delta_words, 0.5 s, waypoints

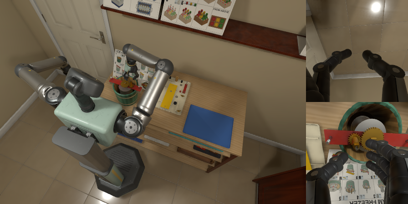R -142 1015 851, -11 99 0, -97 -11 20, 32, tips 0 -25 145, 23 24 147, 0 24 146, -23 24 146. L -679 1275 964, -1 100 1, -50 1 -87, 19, tips 0 19 145, 23 -102 129, 0 -17 147, -23 -103 129. Base. Camera 1327, 2 85 53, 100 -3 0

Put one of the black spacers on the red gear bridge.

R up 16 tipaway 0 open 1t500501500i500500500m500500500r500500500 L right 0 open 1t500500500i500500501m500500500r500499499 B500500500
